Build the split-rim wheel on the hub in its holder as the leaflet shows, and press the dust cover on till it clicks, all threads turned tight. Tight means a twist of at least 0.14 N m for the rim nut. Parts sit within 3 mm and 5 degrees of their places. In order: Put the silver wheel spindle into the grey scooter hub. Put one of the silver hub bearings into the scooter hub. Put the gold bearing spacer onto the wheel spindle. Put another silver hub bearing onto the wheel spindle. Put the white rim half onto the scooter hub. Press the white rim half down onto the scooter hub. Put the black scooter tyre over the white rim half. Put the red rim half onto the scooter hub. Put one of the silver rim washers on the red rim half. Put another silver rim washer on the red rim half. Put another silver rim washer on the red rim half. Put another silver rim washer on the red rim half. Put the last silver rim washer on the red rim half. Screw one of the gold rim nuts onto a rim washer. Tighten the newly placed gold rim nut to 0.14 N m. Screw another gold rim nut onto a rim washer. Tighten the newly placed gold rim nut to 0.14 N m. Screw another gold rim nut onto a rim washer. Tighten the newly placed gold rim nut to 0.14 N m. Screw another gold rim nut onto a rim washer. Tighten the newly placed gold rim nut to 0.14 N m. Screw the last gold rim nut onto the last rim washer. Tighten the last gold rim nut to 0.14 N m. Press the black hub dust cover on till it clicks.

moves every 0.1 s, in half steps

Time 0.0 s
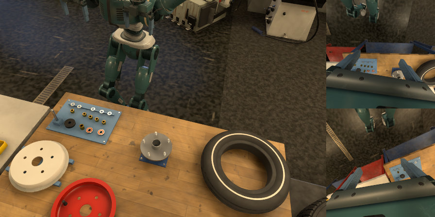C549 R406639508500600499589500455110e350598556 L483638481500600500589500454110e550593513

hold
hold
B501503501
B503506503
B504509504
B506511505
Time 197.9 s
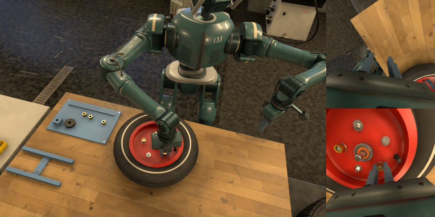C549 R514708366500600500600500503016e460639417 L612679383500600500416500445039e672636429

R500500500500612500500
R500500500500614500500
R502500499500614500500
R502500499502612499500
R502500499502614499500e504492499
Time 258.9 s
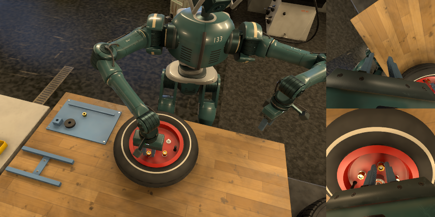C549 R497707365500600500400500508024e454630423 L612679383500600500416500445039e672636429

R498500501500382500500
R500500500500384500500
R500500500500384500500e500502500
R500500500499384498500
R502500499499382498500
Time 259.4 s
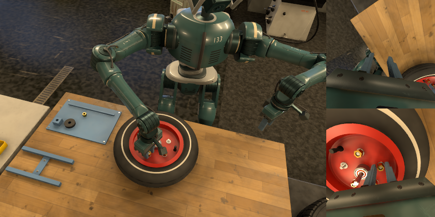C549 R497707365500600500446500416024e453633423 L612679383500600500416500445039e672636429

R500500500500382500500
R500500500500382500500
R500500500499386498500e498504501
R500500500499384498500
R500500500500382500500
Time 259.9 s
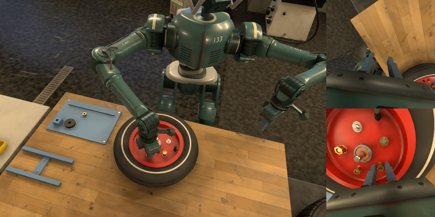C549 R497707365500600500550500414024e452635423 L612679383500600500416500445039e672636429

R500502500500382500500
R499500498499384498500
R498500501499384498500e498500501
R500500500498382501500
R502500499498400501476
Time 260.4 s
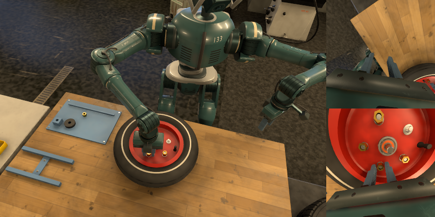C549 R497707365500600500600500504023e452637423 L612679383500600500416500445039e672636429

R500500500500478500500
R500500500502564499500
R500500500500606500500
R500500500500614500500e502492499
R500500500500612500500
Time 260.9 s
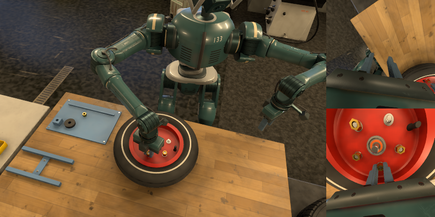C549 R497708365500600500581500442016e452636423 L612679383500600500416500445039e672636429

R500500500500614500500
R502500499502614499500
R502500499502614499500e504490499
R502500499500614500500
R502500499501614502500
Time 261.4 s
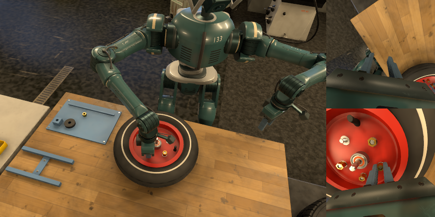C549 R497708365500600500489500401016e452634423 L612679383500600500416500445039e672636429

R502500499503614501500
R502500499502612499500
R502500499500614500500e506488498
R502500499500612500500
R502500499500614500500
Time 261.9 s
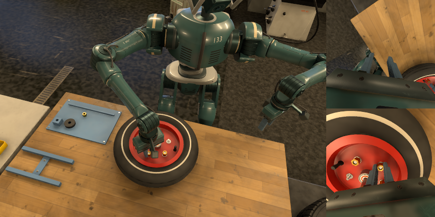C549 R497708365500600500413500450016e453632423 L612679383500600500416500445039e672636429

R502500499502616499500
R502500499502614499500
R501500497503612501500e509486497
R499500498503614501500
R499500498500606500500
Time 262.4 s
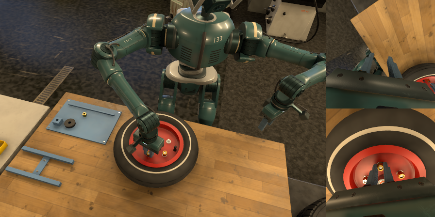C549 R497708365500600500420500559016e454630422 L612679383500600500416500445039e672636429

R499500498500568500500
hold
R500500500500504500500
hold
hold
R499500498500528500500
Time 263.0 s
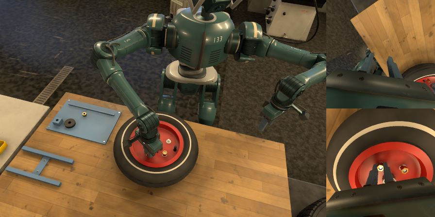C549 R497708365500600500433500575016e454629423 L612679383500600500416500445039e672636429

R499500498501558502500
R500500500501570502500
R500500500500564500500
R500500500500540500500
hold
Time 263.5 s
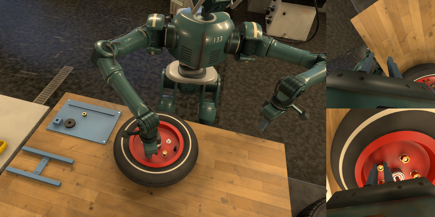C549 R497708365500600500478501598016e455628422 L612679383500600500416500445039e672636429

hold
hold
R500500500500528500500e508490497
R500500500503558501500
R500500500503570501500
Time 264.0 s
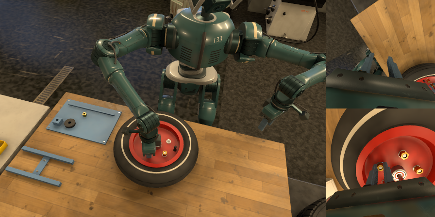C549 R497708365500600500500500600016e456626422 L612679383500600500416500445039e672636429

R500500500500566500500
R500500500500542500500
hold
hold
hold
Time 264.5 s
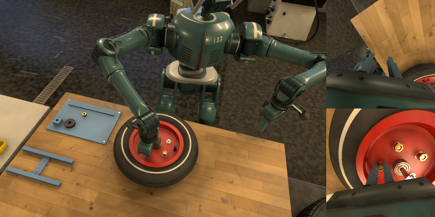C549 R497708365500600500530500595016e456625422 L612679383500600500416500445039e672636429

R500500500500502500510
hold
hold
hold
hold
hold
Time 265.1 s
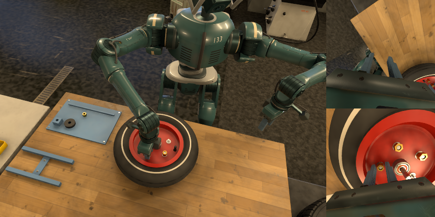C549 R497708365500600500531500595026e456625422 L612679383500600500416500445039e672636429

R495470504500486500500
R488442508500468500500
R469432522500456500500
R451438537500448500500
R430454553500444500500
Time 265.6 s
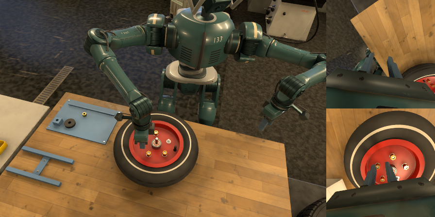C549 R489693371500600499496501600026e449620429 L612679383500600500416500445039e672636429

R414472563500444500500
R402486571502444499500
R396496578502444499500e424518597
R395502580500444500500e429536604
R394506578500444500500e437554608
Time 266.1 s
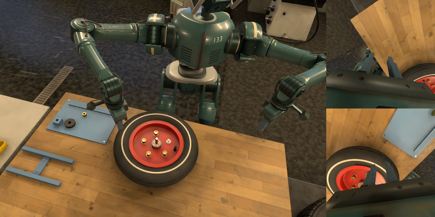C549 R462691391501600499447501585026e428624454 L612679383500600500416500445039e672636429

R392512579501442502500e448558610
R394518578501442502500
R396524578500444500500
R397532575500444500500
R399538573501444502500
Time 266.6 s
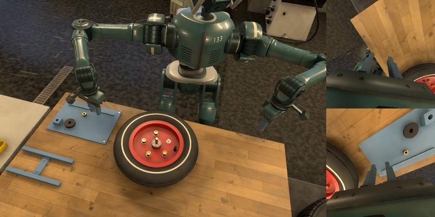C549 R437696410501600499414501551026e419641484 L612679383500600500416500445039e672636429

R402544569501444502500
R412548563501448502500e509546571
R431546550500456500500e509538550
R456540531500466500500
R478530514501478502500
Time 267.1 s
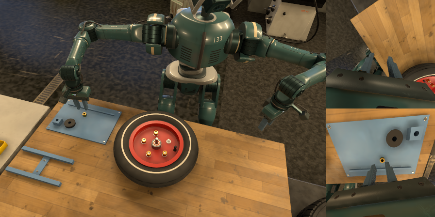C549 R416709425501600500400501508026e420652500 L612679383500600500416500445039e672636429

R492518507501488502500
hold
hold
R499500498
hold
hold
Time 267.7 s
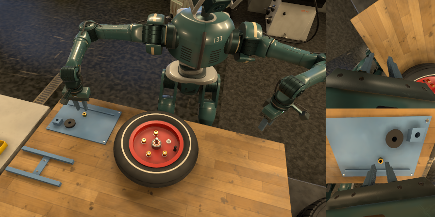C549 R415710426500600500400500505026e420652501 L612679383500600500416500445039e672636429

hold
R500520500
R502540499
R499546498e497486491
R499540498e496482489
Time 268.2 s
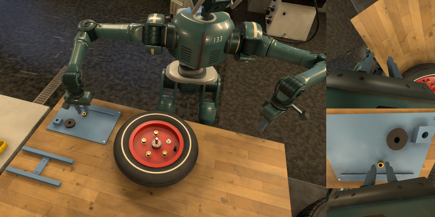C549 R415718425500600500400500505026e420650499 L612679383500600500416500445039e672636429

R500534500e497486492
R500528500e498492494
R500516500
hold
hold
R500502500500500500474
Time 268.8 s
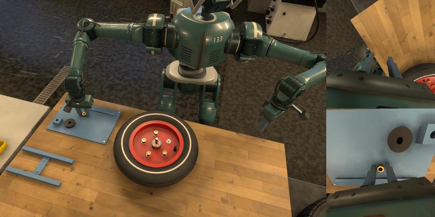C549 R415723425500600500400500505026e420648498 L612679383500600500416500445039e672636429

hold
hold
hold
hold
hold
R508474497
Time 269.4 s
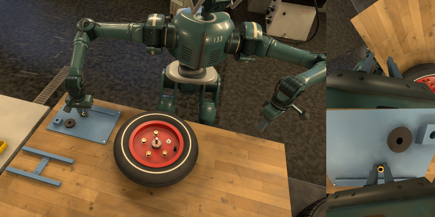C549 R415723425499600500400499505016e420648498 L612679383500600500416500445039e672636429

R515446495499496498500
R531430487500472500500
R550428480500444500500
R568434471500422500500
R580442467500408500500
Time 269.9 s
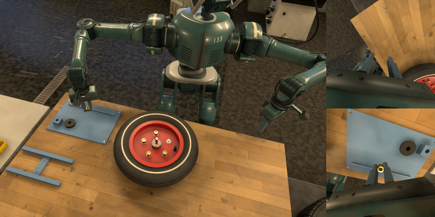C549 R426706421500600499405500468016e419647496 L612679383500600500416500445039e672636429

R586450463500402500500
R590454461502402499500
R592460461502402499500
R592468461499404498500e507466430
R595474462499402498500
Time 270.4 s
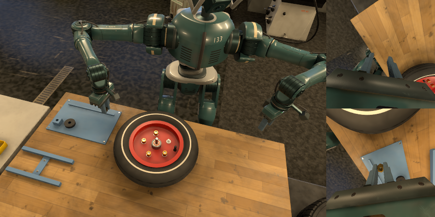C549 R450694410500600500467500406016e419640479 L612679383500600500416500445039e672636429

R598478459499402498500
R598490459500404500500
R598496459499402498500
R600498458499402498500e540470409
R600498458499402498500e548470408
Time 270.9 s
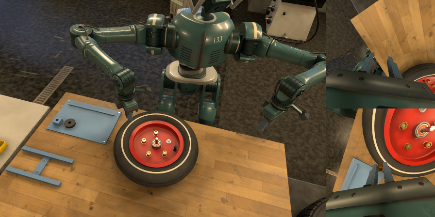C549 R477691399500600501556501417016e427631454 L612679383500600500416500445039e672636429

R601498455499402498500e555476410
R601500455499402498500
R598502459499404498500
R594504460497404499500
R586516463497402499500
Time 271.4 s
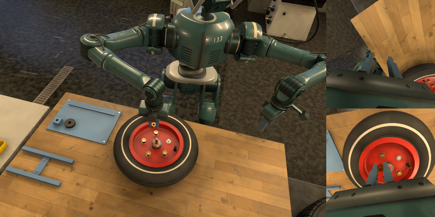C549 R501691389500600501599500484016e443628431 L612679383500600500416500445039e672636429

R575526467499402498500e560510447
R557538475499410498500
R535544485498424501500
R519540493498444501500
R507530495499464498500
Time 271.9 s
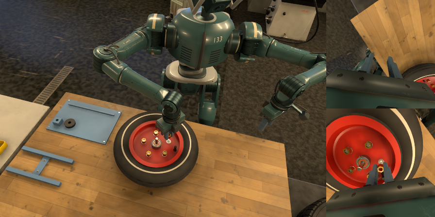C549 R518701382499600500577500563016e455633421 L612679383500600500416500445039e672636429

R501516497499482498500
R500506500
hold
hold
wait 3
R498510501
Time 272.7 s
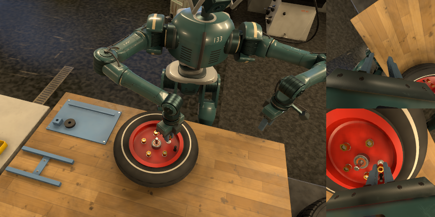C549 R518703382500600500572500569016e455635421 L612679383500600500416500445039e672636429

R499520503
R499524503
R500518500
R500512500
hold
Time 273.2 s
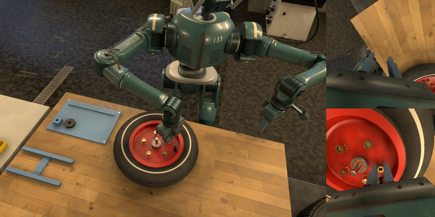C549 R518707382500600500572500569016e455637421 L613679383500600500416500445039e672636429

hold
R500504500500546500506
R500502500501592502500e502494499
R502502499501612502500
R502502499500612500500
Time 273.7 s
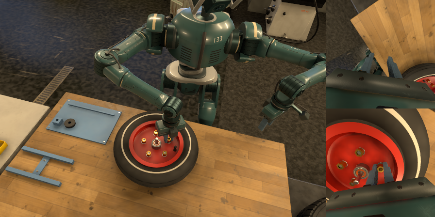C549 R518707382500600500598500522016e455636421 L612679383500600500416500445039e672636429

R502502499500612500500e502496499
R502502499502614499500
R502502499500612500500
R501502497500612500500e506490498
R499502498500612500500
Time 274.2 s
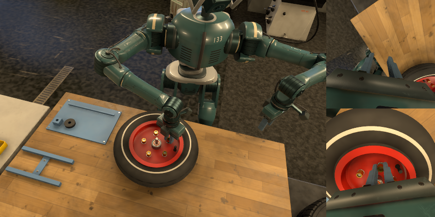C549 R518707382500600500568500427016e456634420 L612679383500600500416500445039e672636429

R499502498500612500500
R499500498500612500500
R499500498501614502500
R499500498503612501500e506490498
R499500498500614500500
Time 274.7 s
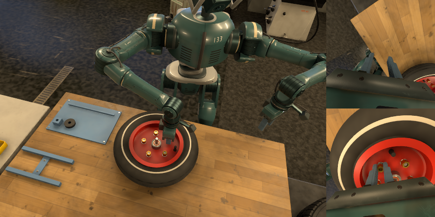C549 R518707382500600500471500404016e457633420 L612679383500600500416500445039e672636429

R499500498500612500500
R499500498500612500500
R498500501501612502500
R498500501501612502500e503486501
R498500501501612502500
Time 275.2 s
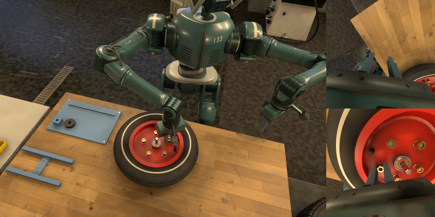C549 R518707381500600499403500477016e457631420 L612679383500600500416500445039e672636429

R498500501503612501500
R498500501502610499500
R498500501501612502500e504486501
R498500501501614502500
R498500501501614502500
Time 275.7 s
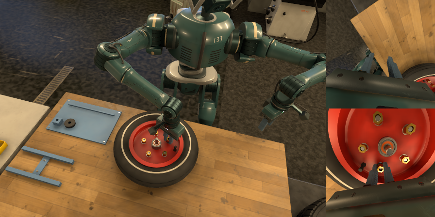C549 R518707381500600500432500573016e458628420 L612679383500600500416500445039e672636429

R501500502501612502500
R501500502501606502500
R500500500500566500500
R500500500500524500500
hold
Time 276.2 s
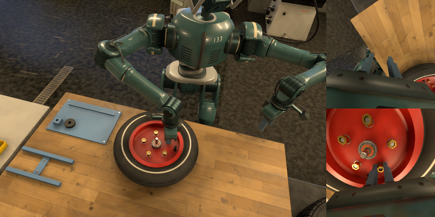C549 R518708382500600500496500600016e458627420 L612679383500600500416500445039e672636429

hold
R500500500500452500510e500498500
R500498500500404500508
R500498500500384500500
R500500500499384498500
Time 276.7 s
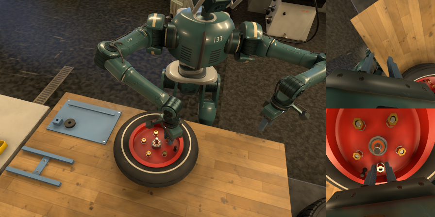C549 R518707381500600500443500582024e458628420 L612679383500600500416500445039e672636429

R500500500500384500500
R500500500500382500500e498504501
R502500499500384500500
R502500499499384498500
R500500500499384498500
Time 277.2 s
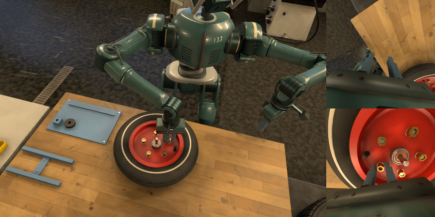C549 R518707381500600500401500488024e457630420 L613679383500600500416500445039e672636429

R498500501500382500500
R500498500500382500500e498502501
R500498500500382500500
R500500500499384498500
R500500500499382498500
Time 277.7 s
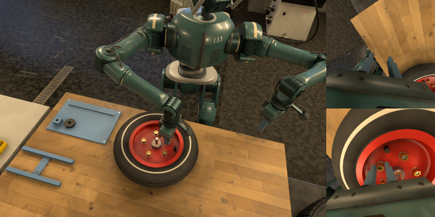C549 R518707382500600500465500407024e456633421 L612679383500600500416500445039e672636429

R500500500500382500500
R502500499500382500500e500500500
R502500499500384500500
R500498500500384500500
R500500500499384498500
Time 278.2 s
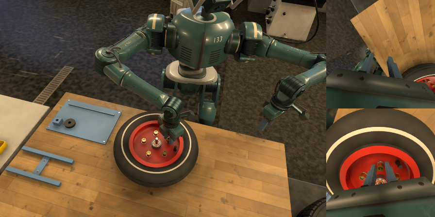C549 R518707382500600500567500426024e456634420 L612679383500600500416500445039e672636429

R500500500499384498500
R500500500500382500500e500500500
R500500500500382500500
R500498500500384500500
R500498500500400500489
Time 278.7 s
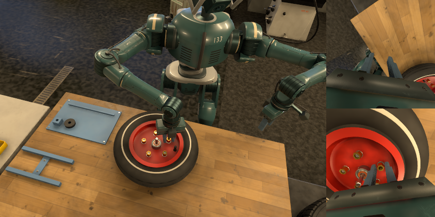C549 R518707381500600500597500525024e455636421 L612679383500600500416500445039e672636429

R500500500500480500500
R500502500500566500500e502494499
R500502500500610500500
R500502500500616500500
R500502500501618502494
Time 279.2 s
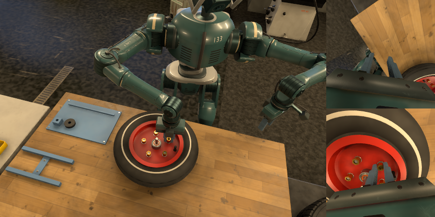C549 R518707382500600500598500478018e455635421 L612679383500600500416500445039e672636429

R500502500501618502500e504492499
R500502500500618500500
R500502500500616500500
R500502500500618500500e504494499
R502502499500618500500
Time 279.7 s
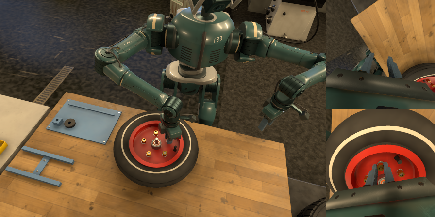C549 R518707382500600500526500403018e456634421 L612679383500600500416500445039e672636429

R502502499500618500500
R500502500500616500500e506492498
R500502500500618500500
R500502500501618502500
R500502500503616501500
